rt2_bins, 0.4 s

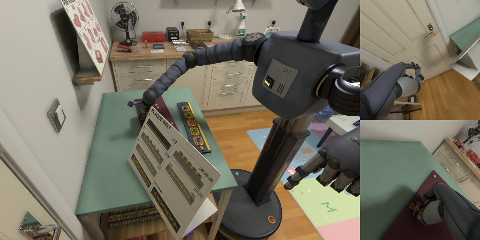R 586 -435 26, 0 0 -100, 15 -99 0, 4, tips 15 33 125, 16 59 126, 6 44 74, -10 40 66, -21 39 60. L 397 385 414, 0 0 -100, -100 0 0, 0, tips 33 -78 94, 28 -110 121, 5 -40 64, -10 -38 59, -22 -37 55. Base. Camera 729 474 718, -31 -72 -62, -93 37 3

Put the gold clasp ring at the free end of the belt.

0 127 128 143 128 128 129 255 129 135 125 129 120 124 128 128 125 128 128 125 129 128 125 128 128 128 128 128 128 255 128 128 128 128 128 128 128 128 128 128 128 128 128 128 128 128 128 128
